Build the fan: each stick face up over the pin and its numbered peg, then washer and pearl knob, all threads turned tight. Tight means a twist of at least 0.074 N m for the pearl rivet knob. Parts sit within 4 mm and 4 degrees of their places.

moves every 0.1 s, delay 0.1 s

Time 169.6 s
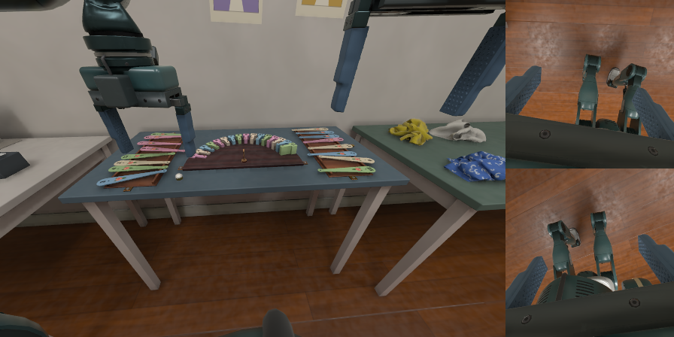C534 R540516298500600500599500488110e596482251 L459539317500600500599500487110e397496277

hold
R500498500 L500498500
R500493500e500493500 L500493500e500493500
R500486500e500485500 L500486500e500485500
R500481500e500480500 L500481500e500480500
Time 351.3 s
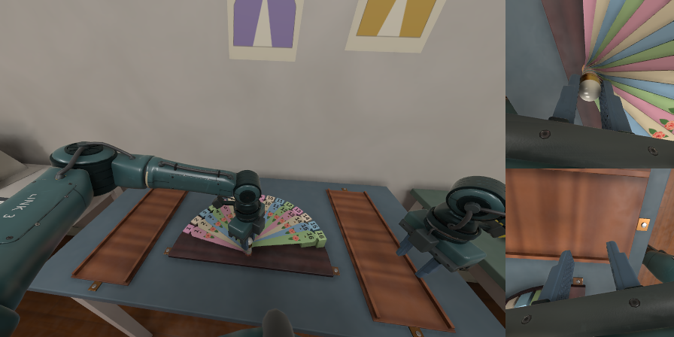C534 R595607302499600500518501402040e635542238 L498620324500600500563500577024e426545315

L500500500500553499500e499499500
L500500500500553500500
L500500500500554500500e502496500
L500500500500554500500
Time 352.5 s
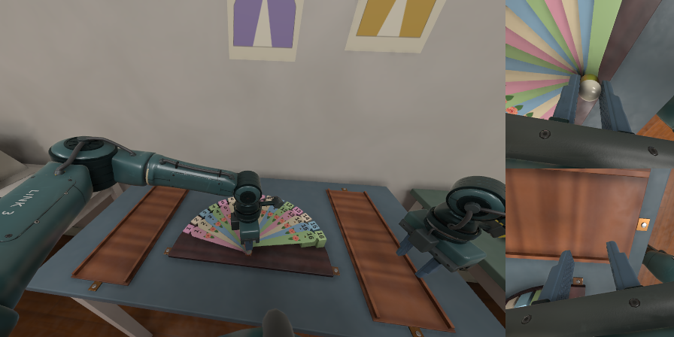C534 R595607302499600500518501402040e635542238 L498620324499600501499501400025e427543315

L500500500500486500500
hold
hold
hold
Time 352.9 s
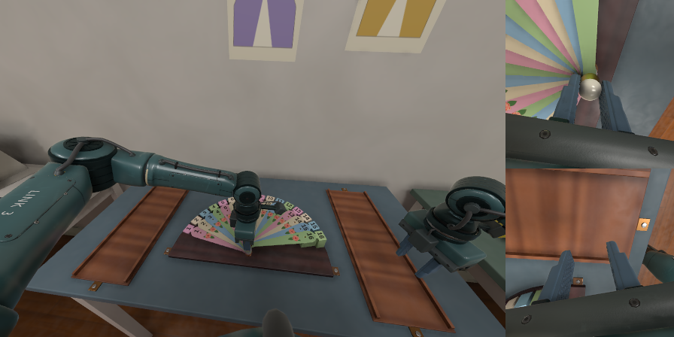C534 R595607302499600500518501402040e635542238 L497621324499600500489500401024e427543315

hold
L500500500500515500500
L500500500500530500500
L500500500500532500500
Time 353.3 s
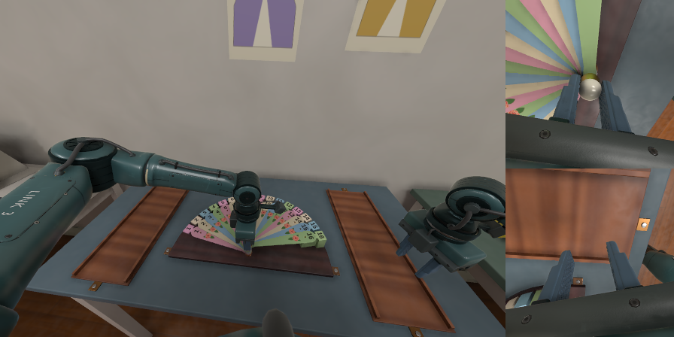C534 R595607302499600500518500402040e635542238 L497621324499600500482500402024e427544315

L500500500500528500500
L500500500500522500500e500497500
L500500500500518500500
L501500499500511500500
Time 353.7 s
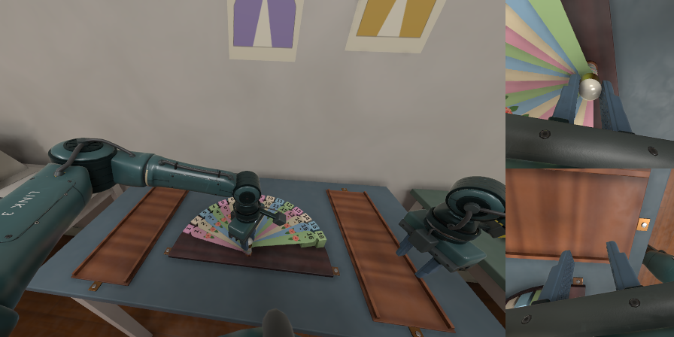C534 R595607302499600500518501402040e635542238 L497621324500600501444500417025e427544315

hold
hold
L500500499500500500526
hold
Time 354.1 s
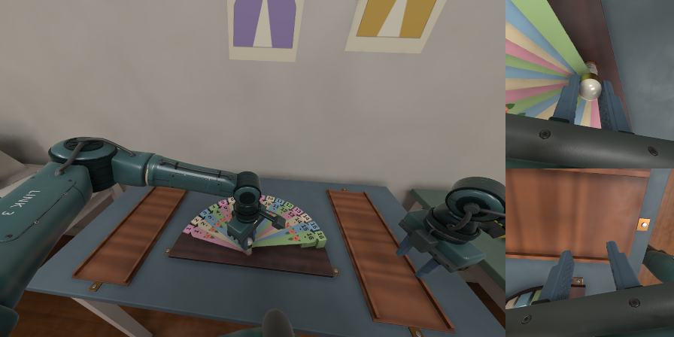C534 R595607302499600500518500402040e635542238 L497621324499600501437500423024e427543315

hold
L500500501
hold
hold
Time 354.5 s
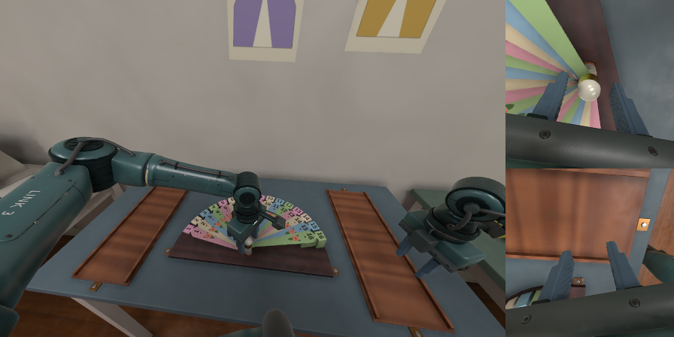C534 R595607302499600500518501402040e635542238 L497621324499600501437500423050e427543315

L500498500
L500489500
L497478500
L485471499
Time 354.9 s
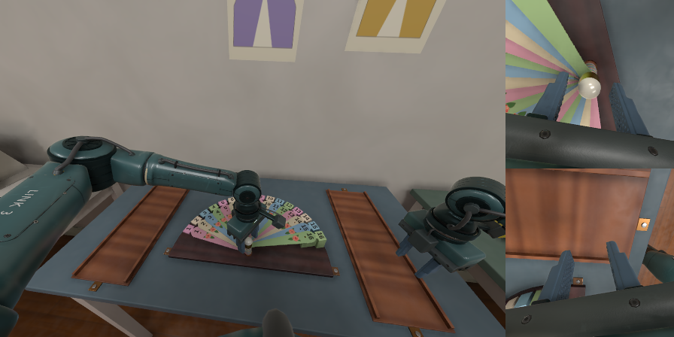C534 R595607302499600500518500402040e635542238 L498619324500600501437500423050e426542315

L471470499500501500500
L459479499e462487484
L452491499e456493479
L448497499e453498474
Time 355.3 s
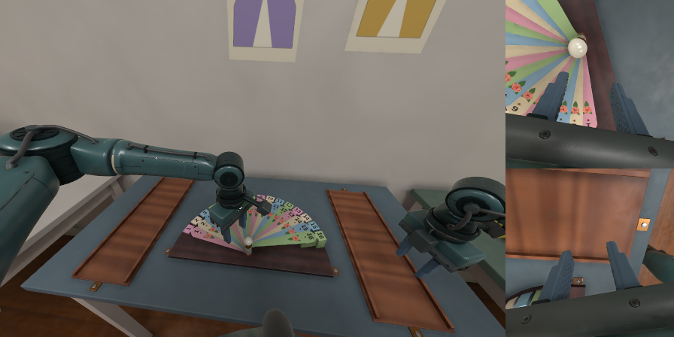C534 R595607302499600500518501402040e635542238 L486607324500600501436501423050e414536310

L448499500e455500471
L448500499
L449501499
L452502499
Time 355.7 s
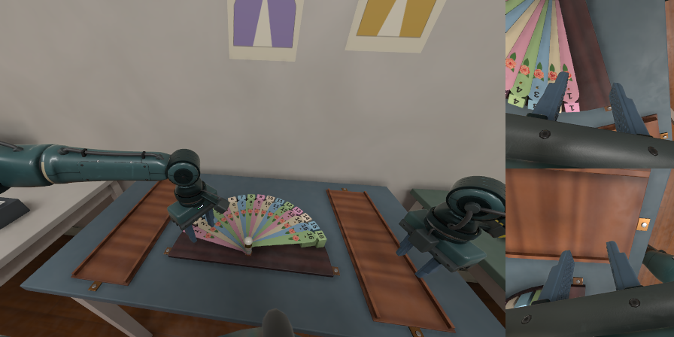C534 R595607302499600500518501402040e635542238 L463606323500600501436501423050e394536298

L458503499
L470504499499501500500
L482505500
L492504501
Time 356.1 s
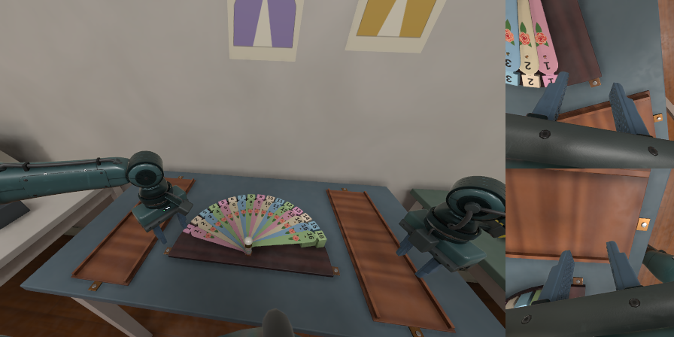C534 R595607302499600500518501402040e635542238 L445607323501600500436500424050e382539285

L498501500
hold
hold
hold
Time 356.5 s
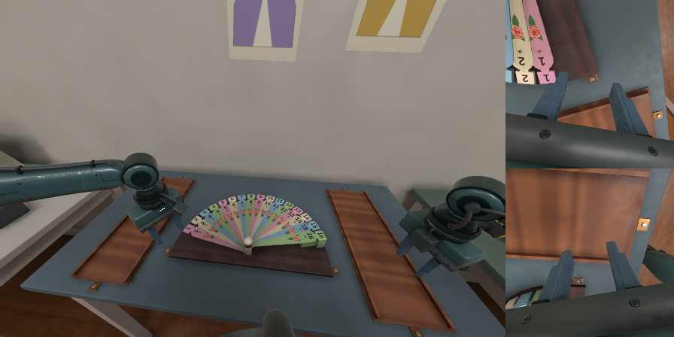C534 R595607302499600500518501402040e635542238 L443608323500600500435500424050e381540283

hold
hold
hold
hold
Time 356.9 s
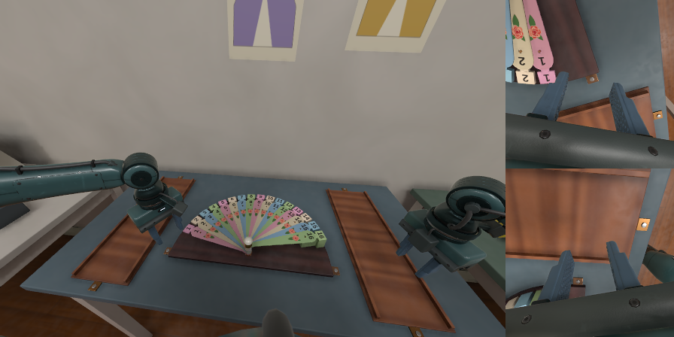C534 R595607302499600500518501402040e635542238 L443608323500600500435500424050e381540283

hold
hold
hold
hold
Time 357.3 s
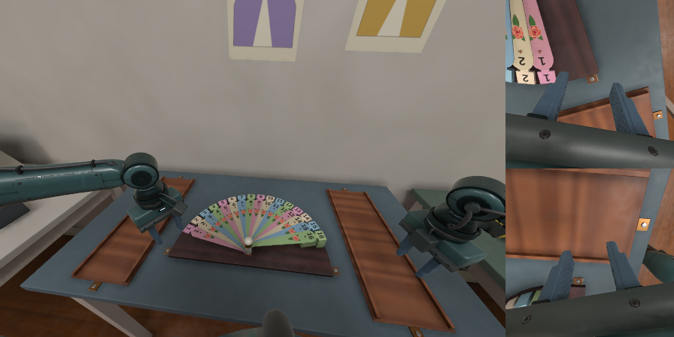C534 R595607302499600500518501402040e635542238 L443608323500600500435500424050e381540283

done
